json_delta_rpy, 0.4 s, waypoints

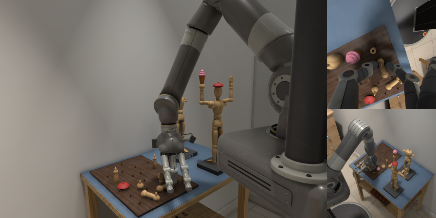R 423 173 49, -9 2 -100, -98 18 9, 21, tips 0 -23 176, 30 125 157, 0 21 178, -30 125 157. Camera -278 472 454, 91 -36 -19, -37 -93 -3

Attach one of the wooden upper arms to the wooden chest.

{"arm": {"position": {"x": 0.1, "y": 0.0, "z": 0.1}, "grip": 0.04, "thumb": {"thumb_x": 0.0, "thumb_y": 9.3, "thumb_z": 0.1}, "index": {"index_x": 0.0, "index_y": 0.3, "index_z": 0.1}, "middle": {"middle_x": 0.0, "middle_y": -7.9, "middle_z": 0.1}, "ring": {"ring_x": 0.0, "ring_y": 0.0, "ring_z": 0.1}}}
